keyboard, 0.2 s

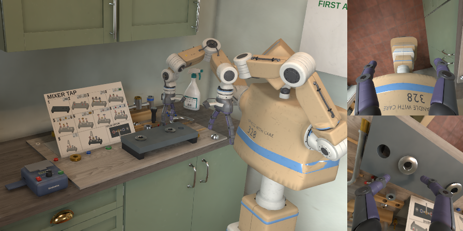R 12 735 1864, 0 100 -1, -41 -1 -91, 68, tips 0 -42 146, 0 43 146. L 212 591 1390, 0 100 0, -46 0 89, 126, tips 0 75 146, 0 -74 147. Base. Camera 864, 2 35 93, 100 -6 0

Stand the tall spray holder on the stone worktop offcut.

R> a29 r3 w31 e7 x1 index 0 -2 0
